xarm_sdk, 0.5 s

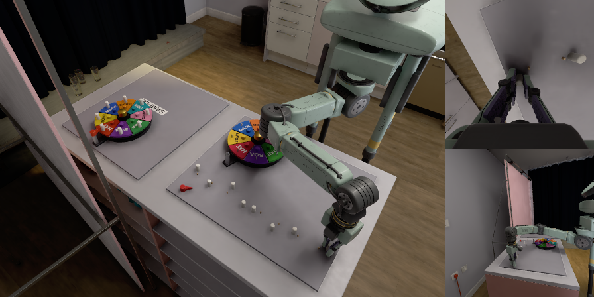R 737 183 36, 0 0 -100, -29 -96 0, 12. Base. Camera 1236 188 855, -55 -42 -72, -60 80 -1
arm.set_servo_cartesian([737.0, 182.7, 35.6, 180.0, -0.1, -16.6])
arm.set_gripper_position(88)
base.move(0.0, 0.0, 0.0)

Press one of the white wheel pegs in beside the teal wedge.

arm.set_gripper_position(3)
base.move(0.0, -0.1, 0.0)
